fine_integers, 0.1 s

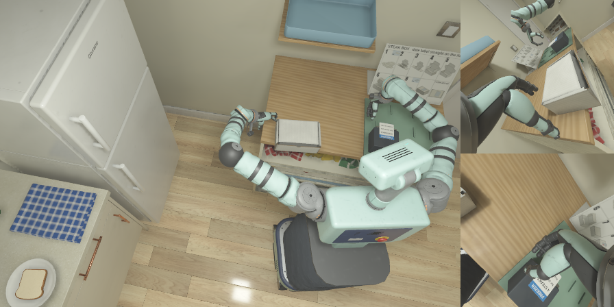R 505 -184 1051, -56 9 -82, 81 -12 -57, 27, tips 13 20 104, 18 59 105, 4 60 105. L 494 308 1026, 10 -25 -96, -36 89 -27, 80, tips 13 7 104, 18 -85 105, 3 -86 105. Base. Camera -258 494 2250, 44 0 -90, -3 -100 -1
50457,-18448,105150,-19861,-17198,5310,2717,1278,1972,10404,1817,5934,10502,367,5964,10496,49417,30755,102570,-5834,30058,-4080,7977,1257,683,10438,1776,-8537,10549,292,-8572,10482,0,0,0

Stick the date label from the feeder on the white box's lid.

51549,-23402,103915,-19466,-16083,5999,2799,1286,1909,10414,1830,5969,10508,367,5997,10504,49046,31551,102487,-6061,30105,-3987,7987,1277,615,10447,1792,-8506,10527,296,-8589,10481,-15,0,2
